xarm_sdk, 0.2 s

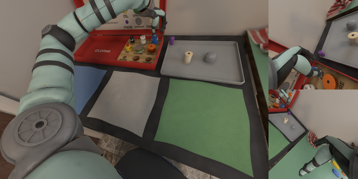R 477 -203 272, 0 0 -100, 96 29 0, 81, tips 13 -10 103, 18 89 104, 3 90 105. L 651 291 104, 0 0 -100, -97 23 0, 32, tips 13 -18 104, 17 -62 105, 4 -64 105. Base. Head 38 42. Camera 226 52 384, 33 46 -83, 58 -79 -20
right.set_servo_cartesian([477.0, -203.2, 272.3, 180.0, 0.1, 106.7])
right.set_gripper_position(850)
right.move_thumb(12.6, -10.3, 103.3)
right.move_index(17.8, 89.0, 104.3)
right.move_middle(3.4, 89.6, 105.3)
left.set_servo_cartesian([650.9, 291.2, 104.3, 179.8, -0.2, -103.5])
left.set_gripper_position(336)
left.move_thumb(13.0, -18.3, 103.8)
left.move_index(17.2, -62.0, 104.8)
left.move_middle(3.5, -63.6, 105.4)
base.move(0.0, 0.0, 0.0)
head.move(37.9, 42.1)

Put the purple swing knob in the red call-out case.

right.set_servo_cartesian([477.2, -203.1, 272.1, 180.0, 0.0, 106.7])
left.set_servo_cartesian([683.8, 272.4, 104.4, 180.0, 0.0, -103.4])
left.set_gripper_position(396)
left.move_thumb(12.5, -13.9, 104.9)
left.move_index(17.4, -64.3, 105.0)
left.move_middle(3.6, -64.9, 106.0)
head.move(38.1, 41.9)
